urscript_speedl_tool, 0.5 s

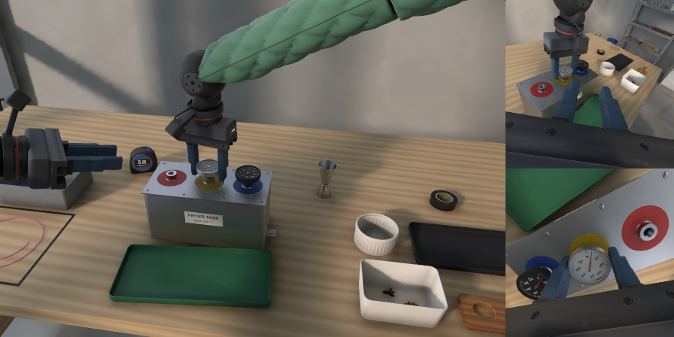R -85 483 728, 1 100 0, -93 0 36, 52. L -224 360 581, 86 26 45, 46 0 -89, 30. Camera 637, 1 55 84, 100 -1 0

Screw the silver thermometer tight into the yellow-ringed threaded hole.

speedl(in_tool([0.000, -0.002, 0.000, -0.01, -0.01, 1.87]), a=5) # right
rq_move(108) # right
speedl(in_tool([0.000, 0.000, 0.001, 0.00, 0.00, 0.00]), a=5) # left
rq_move(186) # left
